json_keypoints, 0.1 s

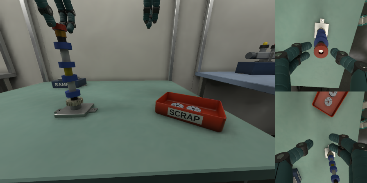R 494 -174 276, 1 0 -100, -94 34 -1, 31, tips 0 -25 145, 12 24 147, -12 23 147. L 525 66 252, 0 -1 -100, -97 25 0, 40, tips 0 28 146, 12 -27 146, -12 -32 147. Base. Head -19 18. Camera 183 -30 163, 90 -31 -30, -32 -95 0
{"right": {"points": [492.7, -174.2, 396.1, 517.6, -182.5, 276.3, 469.7, -164.9, 276.0], "thumb": [0.0, -24.7, 145.5], "index": [11.5, 23.5, 146.6], "middle": [-11.5, 23.4, 146.7]}, "left": {"points": [524.8, 67.3, 372.2, 495.9, 73.2, 252.1, 554.0, 58.2, 252.4], "thumb": [0.0, 27.9, 145.6], "index": [11.5, -26.8, 146.3], "middle": [-11.5, -31.6, 146.6]}, "base": [0.0, 0.0, 0.000], "head": [-0.329, 0.310]}

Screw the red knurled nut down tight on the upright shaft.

{"right": {"points": [492.5, -174.1, 396.3, 517.5, -182.4, 276.4, 469.4, -164.7, 276.1], "thumb": [0.0, -24.8, 145.5], "index": [11.5, 23.6, 146.5], "middle": [-11.5, 23.5, 146.7]}, "left": {"points": [524.8, 67.3, 373.2, 496.9, 72.9, 253.1, 552.9, 58.5, 253.4], "thumb": [0.0, 27.6, 145.9], "index": [11.5, -27.1, 146.2], "middle": [-11.5, -27.0, 146.2]}, "base": [0.0, 0.1, 0.000], "head": [-0.326, 0.309]}
